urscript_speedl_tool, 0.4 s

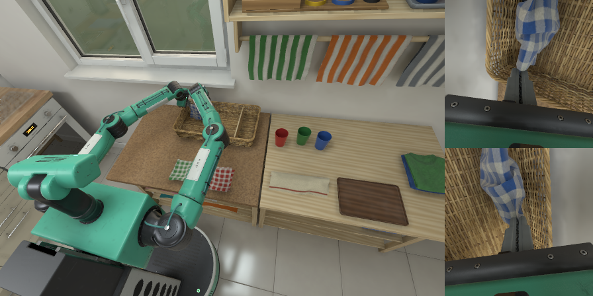R -198 887 989, 10 90 42, 23 -43 87, 2. L -320 888 1020, 10 90 42, -23 43 -87, 2. Base. Camera 1038, -9 80 59, 99 11 0

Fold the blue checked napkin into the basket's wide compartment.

speedl(in_tool([0.001, -0.095, 0.029, 0.21, 0.01, 0.01]), a=5) # right
rq_move(248) # right
speedl(in_tool([0.000, 0.095, 0.028, -0.19, 0.00, 0.00]), a=5) # left
rq_move(248) # left
set_base([0.000, 0.000, 0.000])
